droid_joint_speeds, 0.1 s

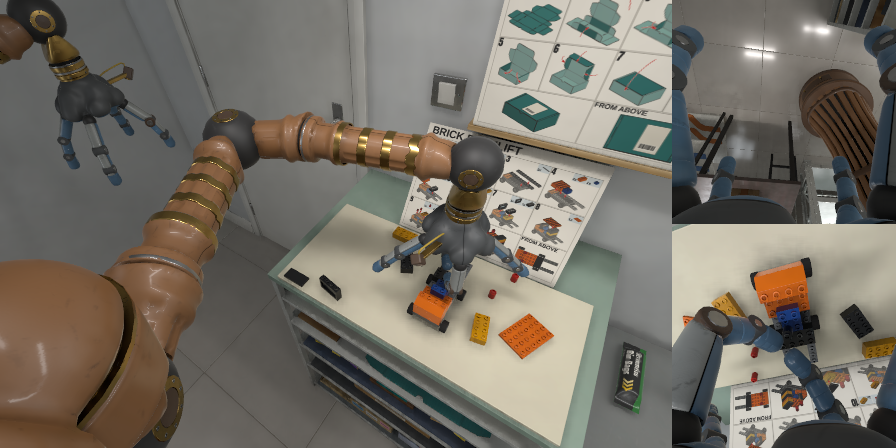R joints 15 91 90 115 90 90 73, 279 -743 146, 1 -1 -100, 92 -39 1, 10, tips 0 -15 162, 145 0 158, 0 15 162, -145 0 159. L joints 3 104 -85 64 -80 101 -28, 745 -119 335, 0 0 -100, 0 -100 0, 195, tips 0 110 179, 110 0 179, 0 -110 179, -110 0 179. Torso joints 307. Base. Camera -73 -448 748, 69 -14 -71, -29 -95 -9

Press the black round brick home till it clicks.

[0.01, 0.01, -0.01, 0.02, -0.07, 0.04, 0.51, 0.99, 0.000, 0.025, -0.018, -0.050, 0.000, 0.030, 0.000, -0.038, -0.032, 0.045, 0.000, 0.044, -0.01, 0.00, 0.00, -0.01, 0.00, 0.00, 0.00, 0.00, 0.000, 0.000, 0.000, 0.000, 0.000, 0.000, 0.000, 0.000, 0.000, 0.000, 0.000, 0.000, 0.001, 0.000, 0.000, 0.00]
